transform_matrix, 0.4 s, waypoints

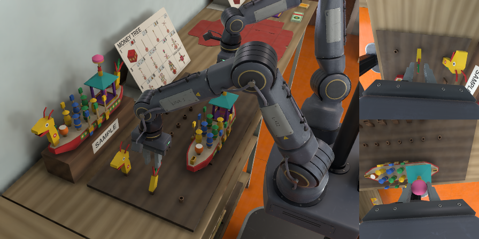R 405 -101 1023, 2 0 -100, 0 -100 0, 39. L 487 301 929, 0 0 -100, 100 0 0, 25. Base. Camera 81 943 1746, 33 -68 -65, -90 -44 0
right matrix: 1.000 -0.001 0.016 0.405 -0.001 -1.000 -0.003 -0.101 0.016 0.003 -1.000 1.023; gripper: 0.039
left matrix: 0.005 1.000 0.005 0.487 1.000 -0.005 -0.002 0.301 -0.002 0.005 -1.000 0.929; gripper: 0.025
base: 0.000 0.000 0.000

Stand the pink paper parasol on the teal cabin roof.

right matrix: 1.000 -0.001 0.016 0.405 -0.001 -1.000 -0.003 -0.101 0.016 0.003 -1.000 1.017; gripper: 0.037
